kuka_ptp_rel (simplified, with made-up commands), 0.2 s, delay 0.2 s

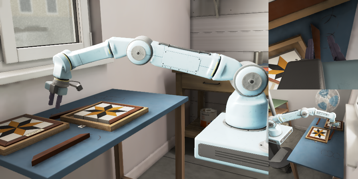R joints -23 69 -8 35 -7 72 -90, 770 290 842, 22 17 -96, 97 -7 21, 36. Torso joints 441. Camera -136 1040 1146, 54 -81 -22, -83 -55 -4

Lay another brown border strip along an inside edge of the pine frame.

PTP_REL {A1 2.56, A2 0.46, A3 0.47, A4 0.34, A5 -0.40, A6 4.39, A7 -1.85}
